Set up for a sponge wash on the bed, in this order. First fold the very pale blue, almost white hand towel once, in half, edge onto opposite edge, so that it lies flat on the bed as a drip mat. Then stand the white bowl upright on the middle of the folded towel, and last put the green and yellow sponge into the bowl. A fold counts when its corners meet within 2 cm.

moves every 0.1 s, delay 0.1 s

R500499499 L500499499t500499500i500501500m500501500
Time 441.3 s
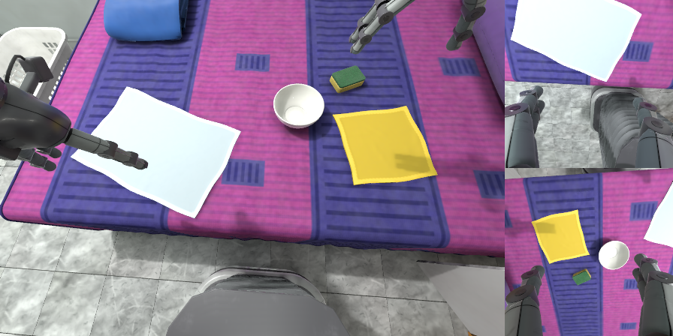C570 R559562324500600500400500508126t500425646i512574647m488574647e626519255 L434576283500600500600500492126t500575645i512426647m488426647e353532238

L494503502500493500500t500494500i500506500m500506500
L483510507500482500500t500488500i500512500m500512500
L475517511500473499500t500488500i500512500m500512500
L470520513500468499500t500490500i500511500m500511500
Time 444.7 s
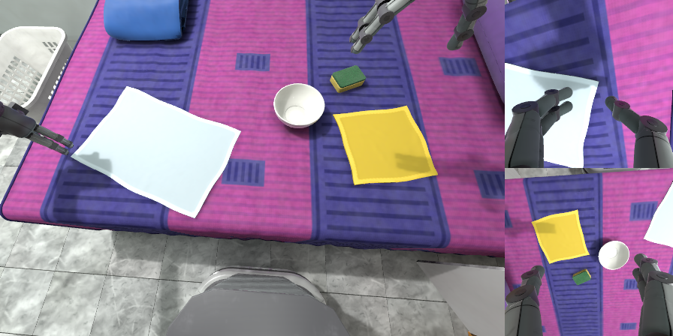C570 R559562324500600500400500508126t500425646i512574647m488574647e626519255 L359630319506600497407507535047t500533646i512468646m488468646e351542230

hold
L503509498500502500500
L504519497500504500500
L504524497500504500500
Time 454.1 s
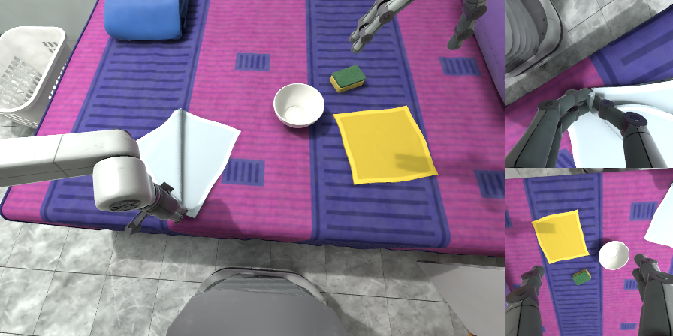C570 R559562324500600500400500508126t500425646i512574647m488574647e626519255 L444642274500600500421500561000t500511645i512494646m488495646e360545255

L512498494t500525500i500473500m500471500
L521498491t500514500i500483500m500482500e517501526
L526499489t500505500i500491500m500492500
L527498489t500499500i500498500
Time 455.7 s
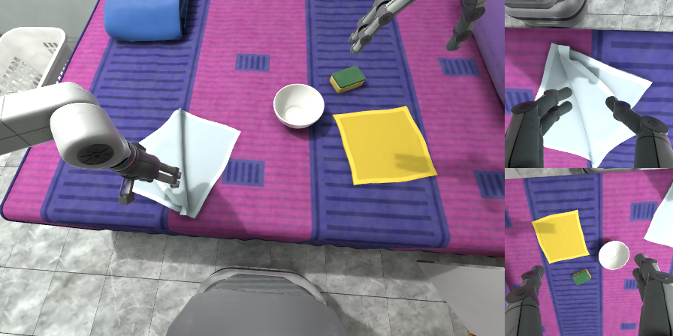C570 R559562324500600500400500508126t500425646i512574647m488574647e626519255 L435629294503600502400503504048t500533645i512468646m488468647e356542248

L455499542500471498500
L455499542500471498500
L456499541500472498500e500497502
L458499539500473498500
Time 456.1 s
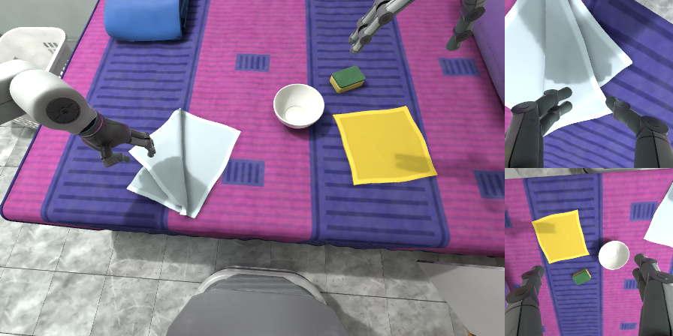C570 R559562324500600500400500508126t500425646i512574647m488574647e626519255 L416629312506600503407507463048t500533645i512468646m488468647e354543242

L467498532501478499500
L477498521500485499500
L488498511500492499500
hold
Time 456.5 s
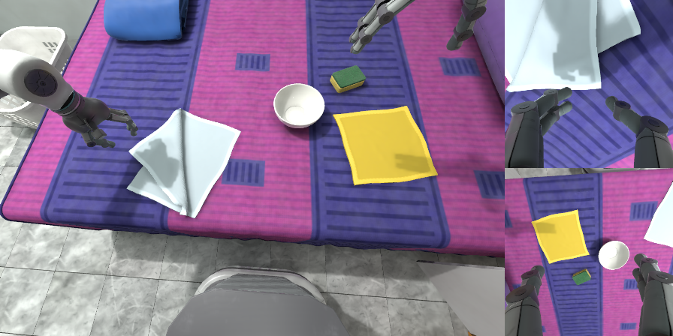C570 R559562324500600500400500508126t500425646i512574647m488574647e626519255 L403629324507600504422508438048t500533645i512468646m488468647e354542243

hold
hold
hold
hold
L502498498
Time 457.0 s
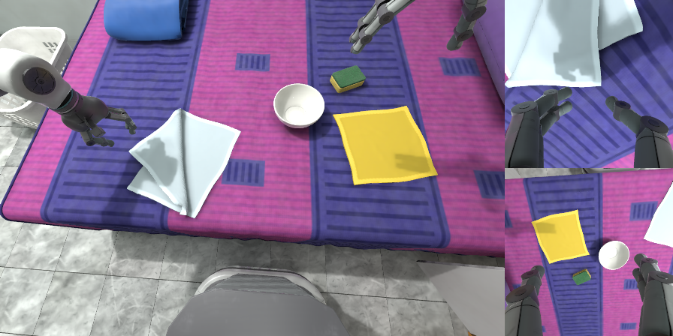C570 R559562324500600500400500508126t500425646i512574647m488574647e626519255 L403629325507600505422509438048t500533645i512468646m488468647e354542243

hold
L501498499
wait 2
L503509496501498501500
L506520492501497501500
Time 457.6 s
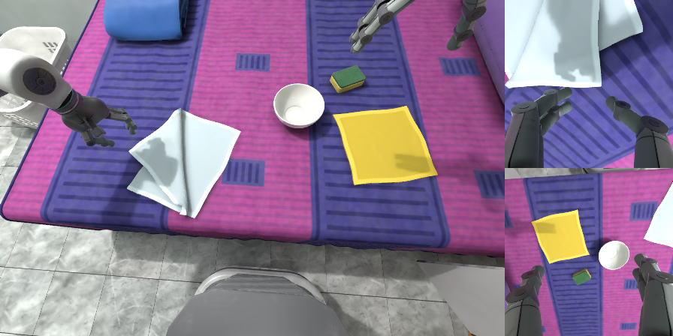C570 R559562324500600500400500508126t500425646i512574647m488574647e626519255 L403629325507600505422509438048t500533645i512468646m488468647e354542243

L506526492500497500500
L504525495500497500500
L502521497
L501515498
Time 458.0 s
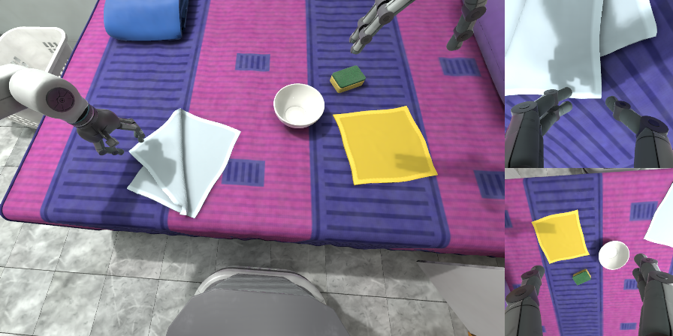C570 R559562324500600500400500508126t500425646i512574647m488574647e626519255 L405639322506600505425508434048t500533645i512468646m488468647e355544245

L500511499
L500508499
L501504499
hold
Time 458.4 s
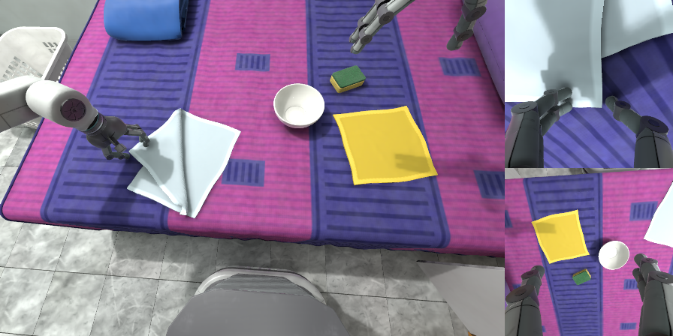C570 R559562324500600500400500508126t500425646i512574647m488574647e626519255 L405645322506600506425508434048t500533645i512468646m488468647e356545247

hold
L501501500t500498500i500502500m500503500
L503500501t500496500i500505500m500505500
L503500502
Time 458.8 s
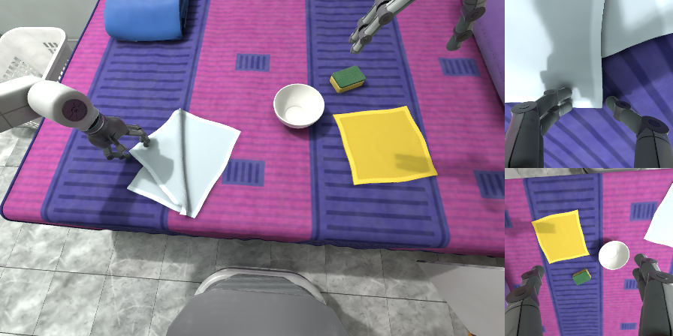C570 R559562324500600500400500508126t500425646i512574647m488574647e626519255 L405645322506600505425508434048t500534645i512468646m488468647e356545247

L503500502i500504500m500505500
L503500501t500496500i500504500m500505500
L504500501i500504500m500505500e503498507
L504500502t500496500i500504500m500505500
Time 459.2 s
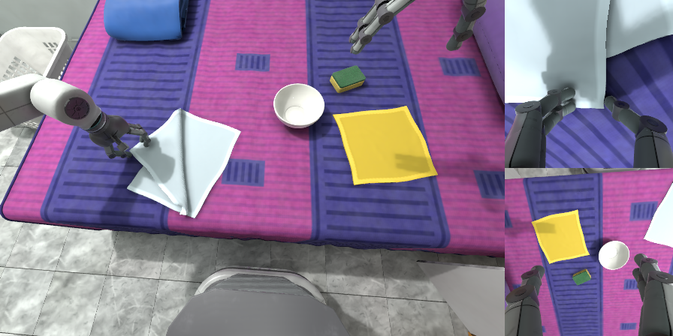C570 R559562324500600500400500508126t500425646i512574647m488574647e626519255 L406645323506600505425508434041t500531645i512473646m488474647e356546249

L503500502t500496500i500504500m500505500
L503500502t500496500i500504500m500505500
L503500502i500504500m500505500
L503500502t500496500i500504500m500505500
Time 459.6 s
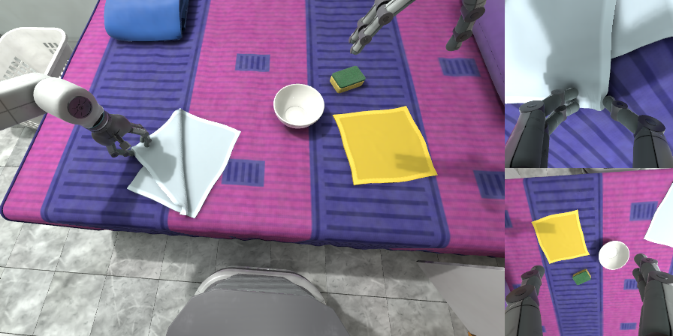C570 R559562324500600500400500508126t500425646i512574647m488574647e626519255 L407645324506600505425508434033t500529645i512478646m488479647e357545250

L503500501t500496500i500504500m500505500
L503500501i500504500m500505500
L503500501t500496500i500504500m500505500
L503500502i500504500m500505500
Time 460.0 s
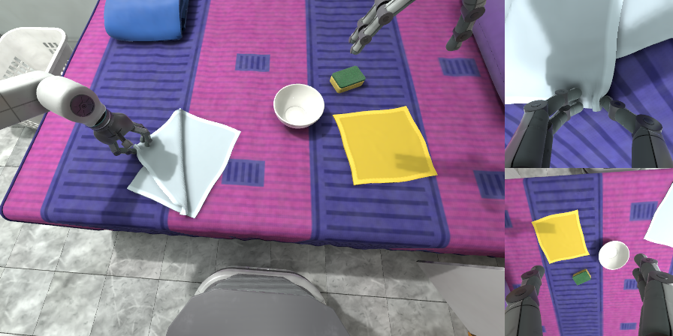C570 R559562324500600500400500508126t500425646i512574647m488574647e626519255 L409645325506600505425508434025t500526645i512483646m488485646e358545251

L503500501t500496500m500505500
L502500500t500496500i500503500m500505500
Li500503501m500505500
L501500499t500496501i500503501m500505500
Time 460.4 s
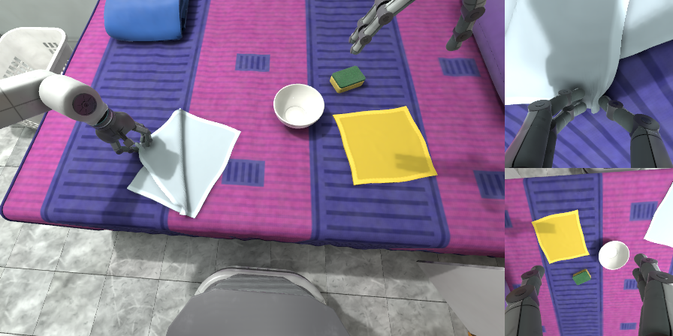C570 R559562324500600500400500508126t500425646i512574647m488574647e626519255 L409645326506600506425508434017t500522645i512487646m488490647e358545252

Lt500496501i500504501m500506500
Lt500496500i500505500
Lt500495500i500505500m500506500
Lt500494500i500506500m500507499
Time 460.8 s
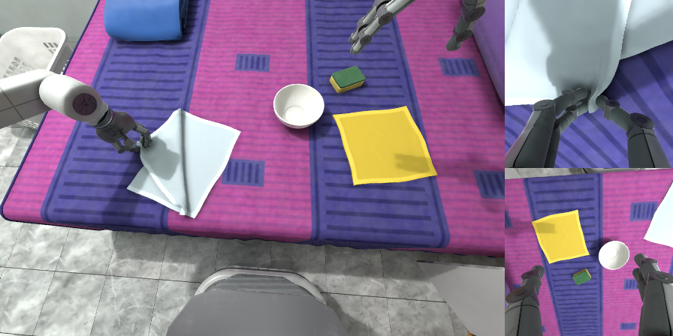C570 R559562324500600500400500508126t500425646i512574647m488574647e626519255 L410645326506600506425509434009t500518646i512490647m488493647e358545252

L499500498i500506500m500502499
L501495498t500494500i500506500
L505487499499500501500t500493499i500507499
L508480500t500492499
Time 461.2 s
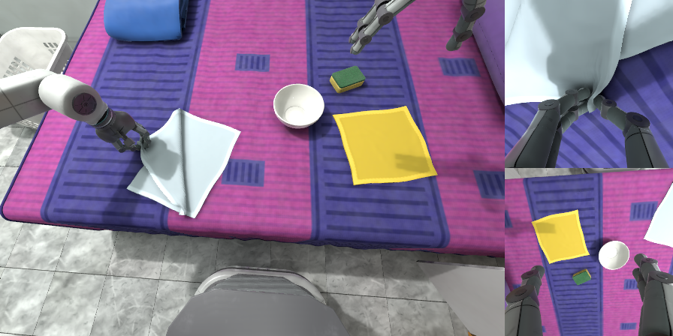C570 R559562324500600500400500508126t500425646i512574647m488574647e626519255 L410645326506600506425509434003t500515647i512494648m488495648e358545252

L509476501499500501500t500490496i500509496m500509497
L508477501499500501500t500481490i500517491m500517492
L508480501499500501500t500472484i500524487m500524488
L506486500t500472483i500524486m500524487
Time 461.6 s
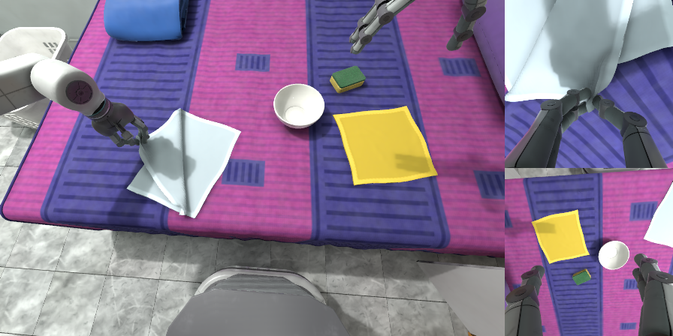C570 R559562324500600500400500508126t500425646i512574647m488574647e626519255 L413637326505600505425507434000t500512647i512496648m488495647e358543252

L503492500t500472484m500523488
hold
Li500523487
hold
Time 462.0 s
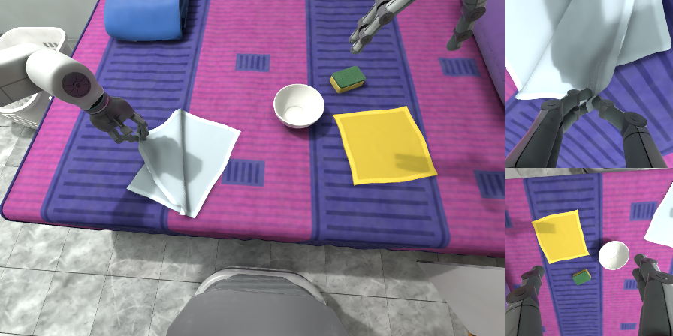C570 R559562324500600500400500508126t500425646i512574647m488574647e626519255 L415633327504600504425506434000t500512646i512496648m488497647e358543253

hold
L511492500500506501500
L523485501500512501500
L531480501500516502500e512492522
L533482501500517502500
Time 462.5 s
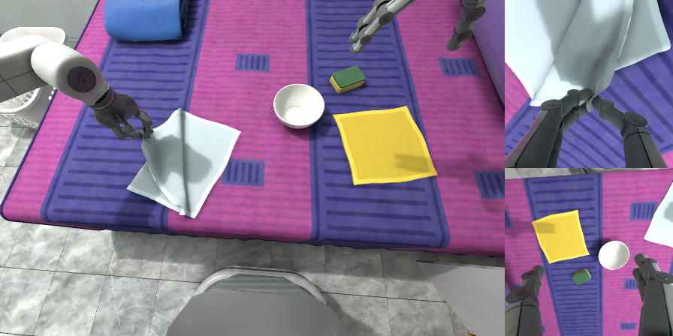C570 R559562324500600500400500508126t500425646i512574647m488574647e626519255 L420630327504600504418505442000t500512646i512496648m488497647e360542255

L535483502500518501500
L535486502500518501500
L536490503500518501500
L537494504500517501500
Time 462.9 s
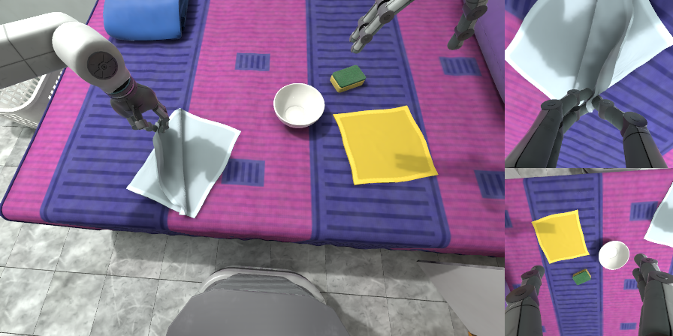C570 R559562324500600500400500508126t500425646i512574647m488574647e626518255 L435623328503600503406504466000t500511646i512497648m488497647e365539263

L537500505500517501500
L537503506500518501500
L535508507500517501500e529502528
L534511507500517501500
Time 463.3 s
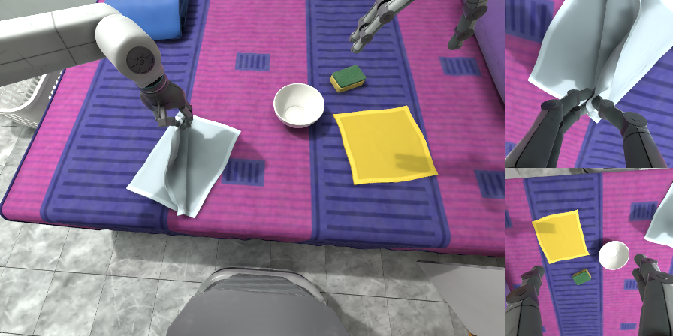C570 R559562324500600500400500508126t500425646i512574647m488574647e626518255 L451624330502600502400502491000t500511646i512497648m488498647e374539274

L532514507500517501500
L529516507500516501500
L525517507500515500500m500521488
L520515506500513500500
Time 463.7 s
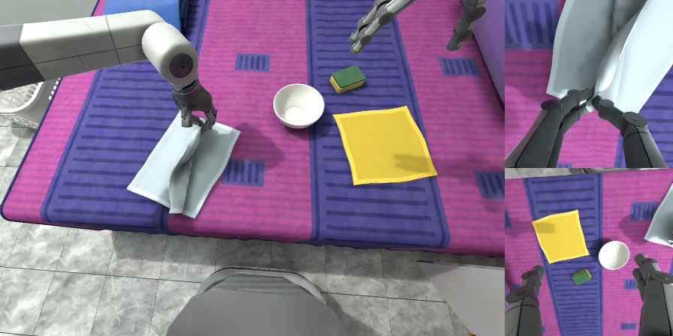C570 R559562324500600500400500508126t500425646i512574647m488574647e626519255 L464631333500600501401500515000t500511646i512497648m488498647e386542284

L517515505500512500500
L516516505500512501500
L514517505500512501500
L513516504500510500500
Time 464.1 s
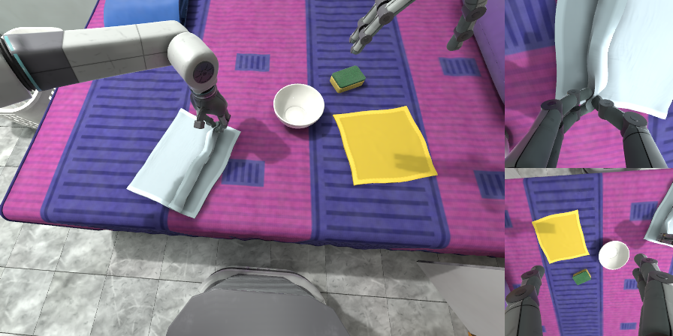C570 R559562324500600500400500508126t500425646i512574647m488574647e626519255 L471639336500600500405500532000t500511646i512497648m488498647e395546289

L508509502500506500500
hold
hold
L499499499
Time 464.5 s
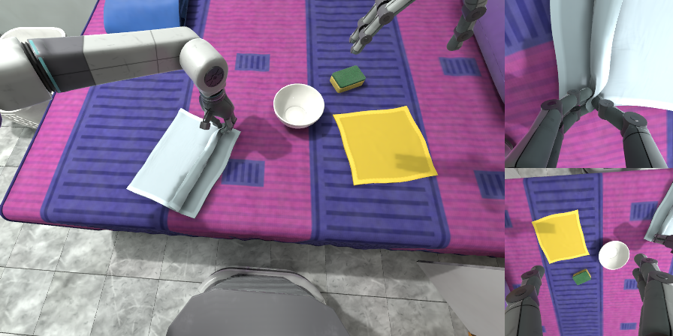C570 R559562324500600500400500508126t500425646i512574647m488574647e626519255 L474642337499600500408499539000t500511646i512497648m488498647e399548291

hold
hold
L499499499
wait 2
L499499500
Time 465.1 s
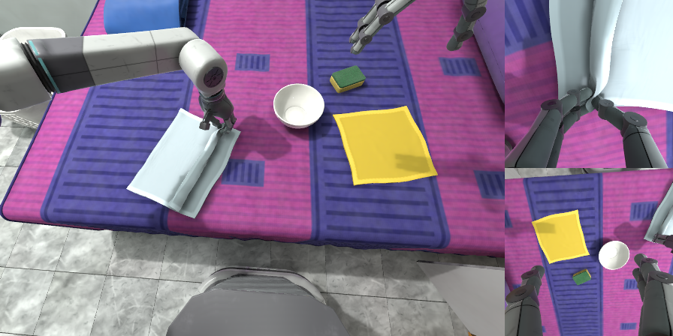C570 R559562324500600500400500508126t500425646i512574647m488574647e626519255 L474642337500600500408500539000t500511646i512497648m488498647e399548291

hold
hold
L500498498
L501498498t500479489i500516491m500514492
Lt500495495i500499496m500497497
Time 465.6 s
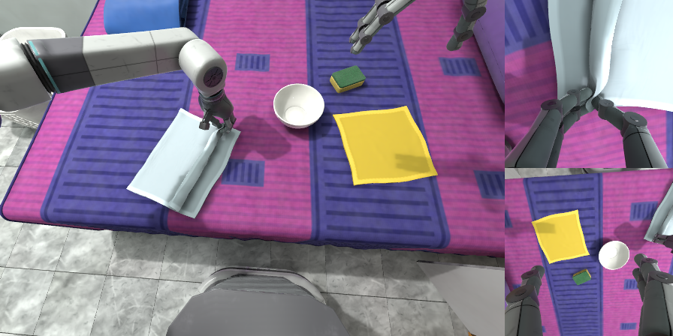C570 R559562324500600500400500508126t500425646i512574647m488574647e626519255 L473643337500600500408500539000t500511646i512497648m488498647e399549290

L503499498t500509499i500485499m500483500
L511499494t500513500i500482499m500480500
L520498490t500515502i500481501m500480501e515501507
L526498488t500508501i500489500m500490500e519500508
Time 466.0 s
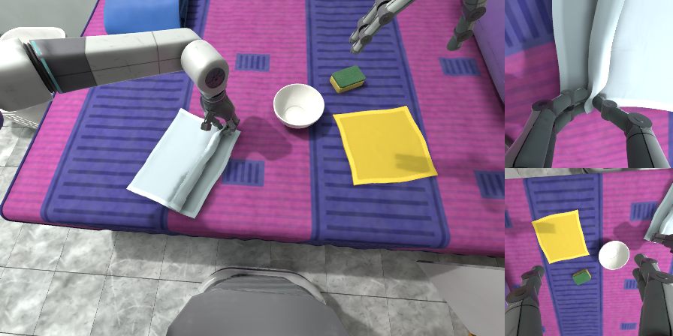C570 R559562324500600500400500508126t500425646i512574647m488574647e626519255 L475643336500600500408500539013t500517644i512487646m488486646e400549291

L526498488t500502500i500497500m500497500
L526498488t500499500i500501500m500501500
L525497488
L521488490
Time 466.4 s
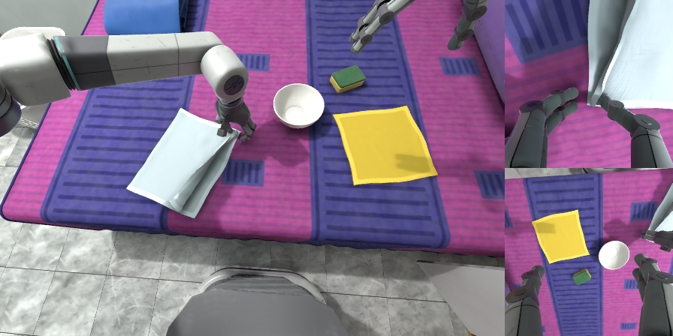C570 R559562324500600500400500508126t500425646i512574647m488574647e626518255 L486642331499600500408499539030t500524645i512477646m488477646e407548294

L514476494
L507464497
L500459498
L492456503
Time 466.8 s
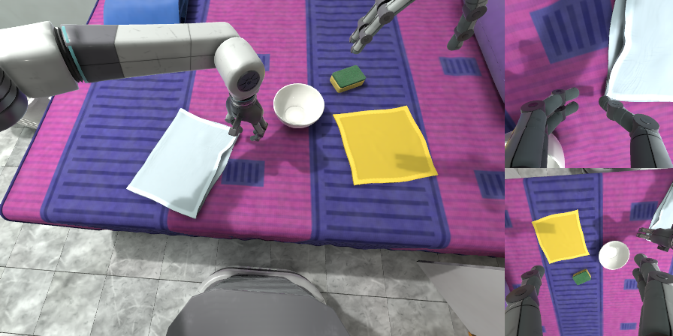C570 R559562324500600500400500508126t500425646i512574647m488574647e626518255 L493634328499600500408499539028t500523645i512478646m488477646e410545295

L484456507
L474457511e481482492
L468461513e478483490
L471469513
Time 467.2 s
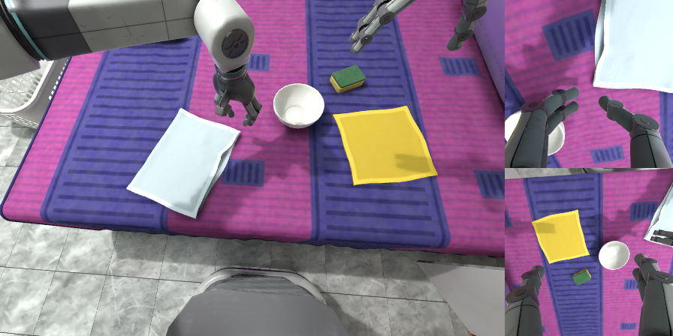C570 R559562324500600500400500508126t500425646i512574647m488574647e626519255 L487616331500600500408500539028t500523645i512478646m488478646e403537292

L478478509
L488487505
hold
hold
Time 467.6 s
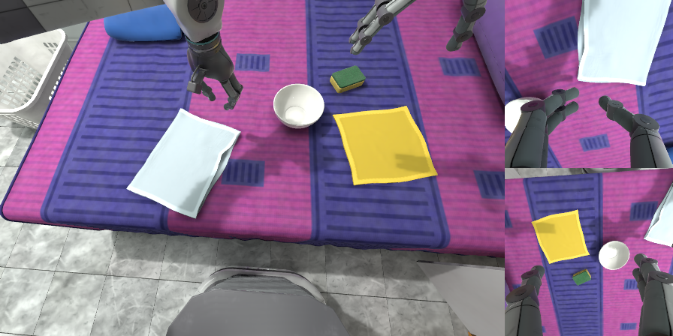C570 R559562324500600500400500508126t500425646i512574647m488574647e626519255 L478607335500600500408500539028t500523645i512478646m488478646e396533289

hold
hold
hold
Rt500495498i500505498m500505498
Rt500486491i500515492m500515492
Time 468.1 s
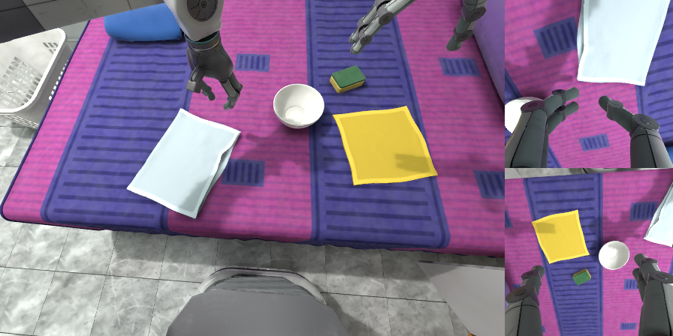C570 R559562324500600500400500508126t500425646i512574647m488574647e626519255 L478607335500600500408500539028t500523645i512478646m488478646e397533289

Rt500478485i500523486m500523486
Rt500478482i500524484m500524484
Rt500484487
Ri500509493m500509493
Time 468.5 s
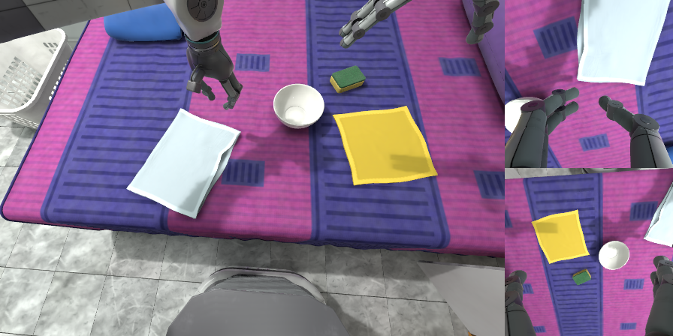C570 R559562324500600500400500508126t500403631i512597633m488597633e626519255 L478607335500600500408499539028t500523645i512478646m488478646e397533289

Rt500497497
hold
R499500500t500503502i500497501m500497501 L497498499
R494509504500503500500t500502502i500499501m500499501 L484498496
R487521510500506500500t500508506i500494504m500494504 L468497493
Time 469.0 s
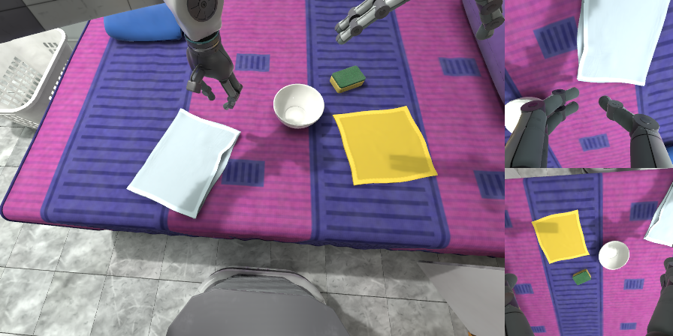C570 R559563324500600500400500508126t500399626i512601629m488601629e626519255 L477607335500600500408499539028t500523645i512478646m488478646e396533289

R480533516500508500500t500503503i500497502m500497502 L452496491
R476542520501510500500t500506504i500494504m500494504e480513524 L440495489
R474545521501511500500t500499500i500499500m500499500e477514525 L436496487
R474546521501512500500e474516526 L435495487
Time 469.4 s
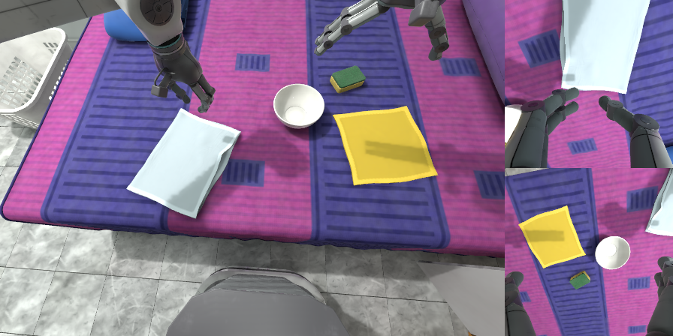C570 R552576330500600500402500520126t500404631i512596633m488596633e621522262 L459606332500600500408500539028t500523645i512478646m488478646e381533280

R475547521501511500500t500498499e473519525 L436495487
R475548522501511500500e470521525 L436495487
R474549522500512500500e467523524 L435495487
R475548521501511501500e467524522 L434495487
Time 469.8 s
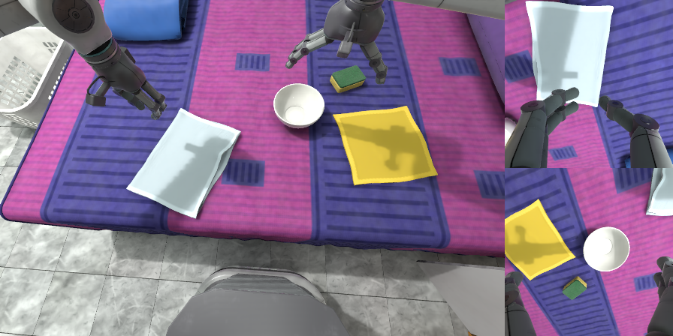C570 R541596340500600500407501536126t500403630i512596633m488596633e610529272 L432604328500600500408500539028t500523645i512478646m488478646e364534262

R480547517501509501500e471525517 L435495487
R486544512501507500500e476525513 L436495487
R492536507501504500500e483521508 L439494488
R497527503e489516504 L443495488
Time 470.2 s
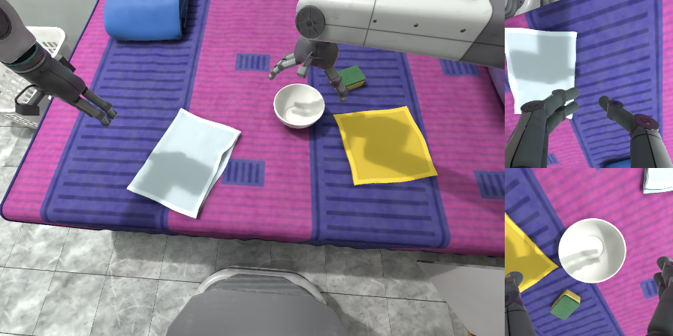C570 R533617348500600499412501548126t500403630i512596633m488596633e599538280 L404603323500600500408500539028t500523645i512478646m488478646e354537242

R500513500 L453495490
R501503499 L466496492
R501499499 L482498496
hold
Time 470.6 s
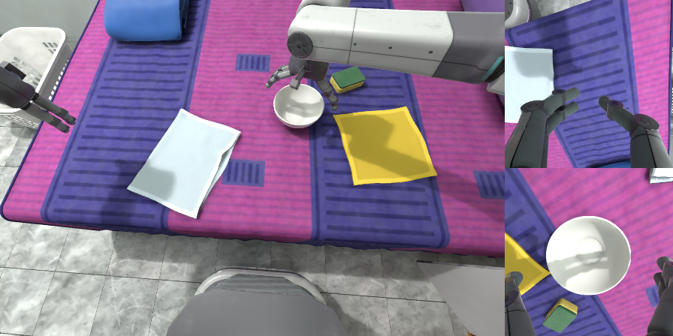C570 R532625349500600500413500549126t500403630i512596633m488596633e597542281 L383602320500600500408500539028t500523645i512478646m488478646e351540231

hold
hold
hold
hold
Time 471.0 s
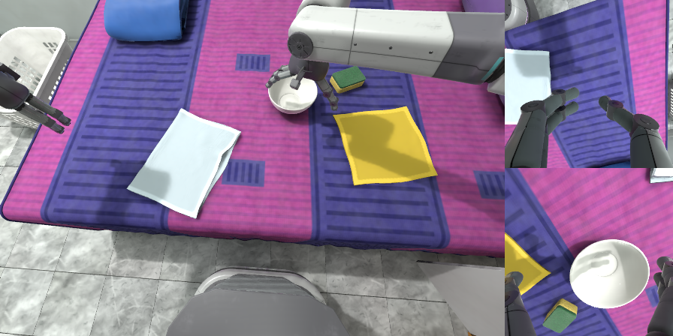C570 R532625349500600500413500549126t500403630i512596633m488596633e597542281 L382602319500600500408500539028t500523645i512478646m488478646e351540230

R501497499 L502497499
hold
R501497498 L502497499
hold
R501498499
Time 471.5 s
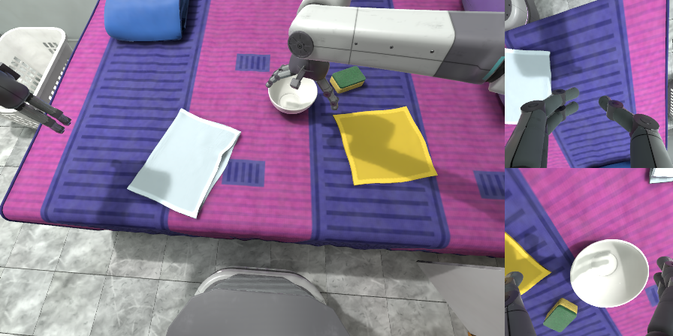C570 R532624349500600500413500549126t500403630i512596633m488596633e597542280 L382602319500600500408500539028t500523645i512478646m488478646e351540230

hold
R499498504t500501501i500499500m500499500
R495499517500501500500
R492501527
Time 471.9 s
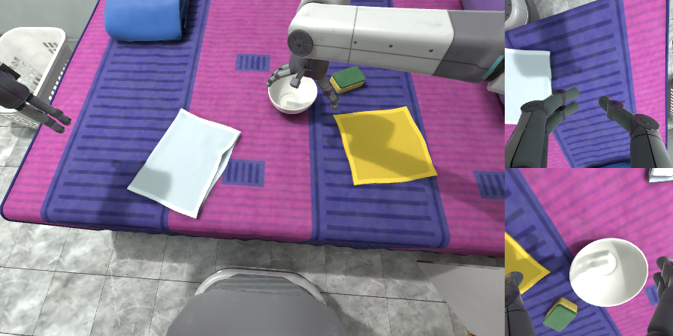C570 R531624351500600500413500549126t500403631i512595633m488595633e597542281 L382602320500600500408500539028t500523645i512478646m488478646e351540230

R491505528i500501499m500501499
R494510522i500502499m500502499
R497515513 L501497499
R500519503e487511502
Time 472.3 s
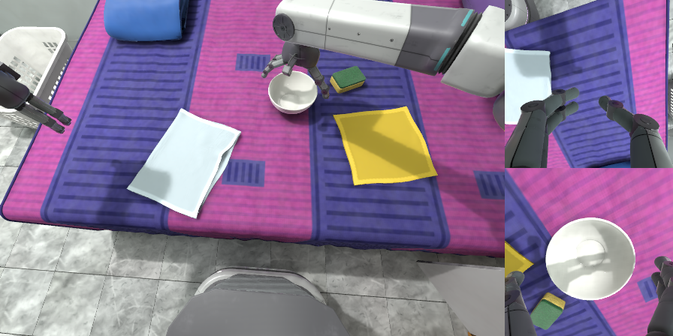C570 R528628361500600499413501550126t500404631i512594633m488594633e585546284 L382602319500600500408500539028t500523645i512478646m488478646e351540230

R501519499e491510501
R501516499e492510501
R501508499500500501500
hold
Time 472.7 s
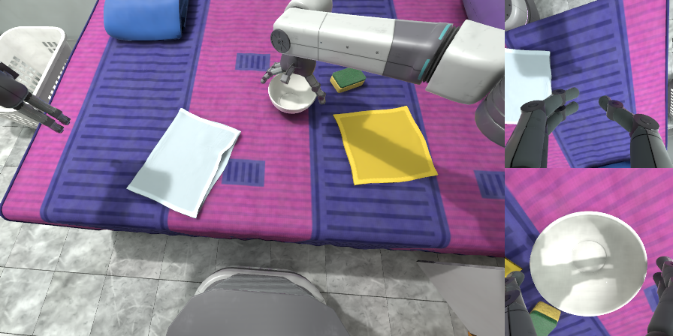C570 R528635362500600500413500550126t500404631i512595633m488595633e582549285 L382601319500600500408500539028t500523645i512478646m488478646e351540230

R501498499
hold
hold
Rt500503502i500498501m500498501
Rt500508506i500492505m500492505
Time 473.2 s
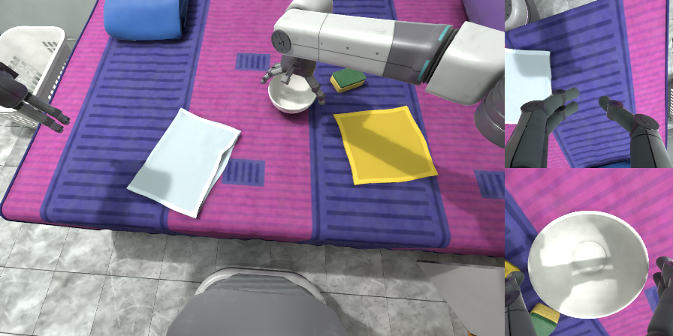C570 R528636362500600500413500550126t500404631i512595633m488595633e582550285 L382601319500600500408500539028t500523645i512478646m488478646e351540230

Rt500513510i500488509m500488509
Rt500512508i500488508m500488508
Rt500512508i500487508m500487508
Rt500502501i500498501m500498501
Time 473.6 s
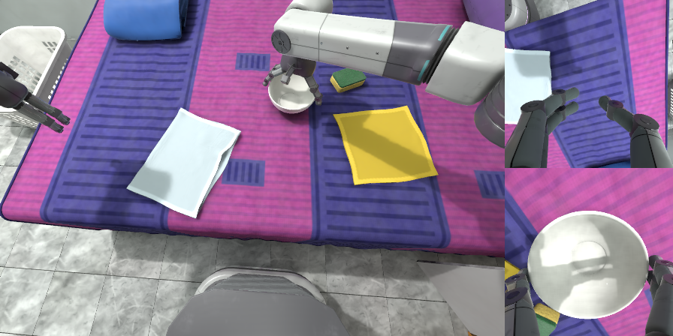C570 R528636362500600500413500550126t500414639i512586640m488586640e582550285 L382601319500600500408500539028t500523645i512478646m488478646e351540230

Rt500509504i500493502m500494502
Rt500521508i500486505m500487505
Rt500528509i500479507m500480507
Rt500527509m500481507
R500498499i500480507m500480507
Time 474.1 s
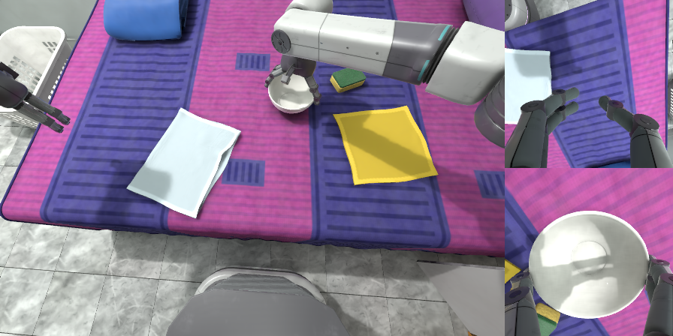C570 R528635362500600500413500550126t500419641i512581641m488581642e582550285 L382601319500600500408500539028t500523645i512478646m488478646e351540230

R501491499
R501481499i500479508
R501474499
R500473499
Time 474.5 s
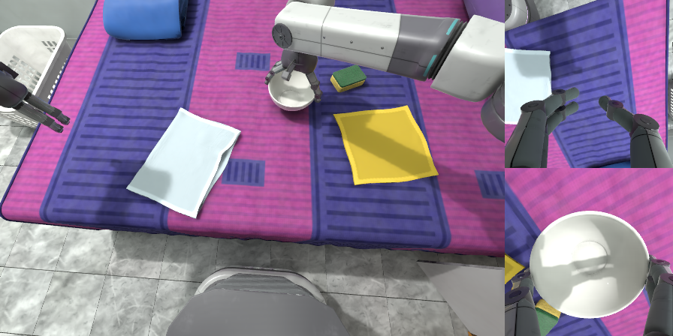C570 R528631361500600500413500550126t500419641i512582641m488581642e583548284 L382601319500600500408500539028t500523645i512478646m488478646e351540229

R500482499
hold
hold
hold
